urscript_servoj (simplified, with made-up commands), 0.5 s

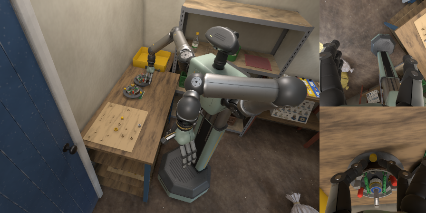R joints 67 118 -119 86 -40 14 18, 48 -734 71, 0 0 -100, 74 68 0, 22, tips 0 -21 145, 23 103 129, 0 19 147, -23 102 129. L joints 155 32 -138 100 -78 49 -129, 493 264 509, 0 0 -100, 0 -100 0, 126, tips 0 76 145, 23 -74 147, 0 -74 147, -23 -74 147. Torso joints 844. Base. Camera 809 546 1135, -42 -58 -70, -85 52 8
right: servoj([1.1616, 2.0603, -2.0799, 1.4924, -0.7055, 0.2472, 0.3221])
right: rq_move(210)
right: set_thumb([0.000, -0.021, 0.145])
right: set_index([0.023, 0.103, 0.129])
right: set_middle([0.000, 0.019, 0.147])
right: set_ring([-0.023, 0.102, 0.129])
left: servoj([2.7023, 0.5504, -2.4070, 1.7491, -1.3614, 0.8635, -2.2591])
left: rq_move(0)
left: set_thumb([0.000, 0.076, 0.145])
left: set_index([0.023, -0.074, 0.147])
left: set_middle([0.000, -0.074, 0.147])
left: set_ring([-0.023, -0.074, 0.147])
set_torso([0.844])
set_base([0.000, 0.000, 0.0000])

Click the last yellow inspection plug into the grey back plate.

right: servoj([1.1171, 2.0937, -1.9628, 1.5941, -0.7759, 0.2031, 0.3450])
right: rq_move(201)
right: set_thumb([0.000, -0.023, 0.145])
right: set_middle([0.000, 0.020, 0.146])
right: set_ring([-0.023, 0.102, 0.130])
left: servoj([2.7015, 0.5511, -2.4080, 1.7487, -1.3610, 0.8628, -2.2603])
set_base([0.000, 0.000, -0.0002])
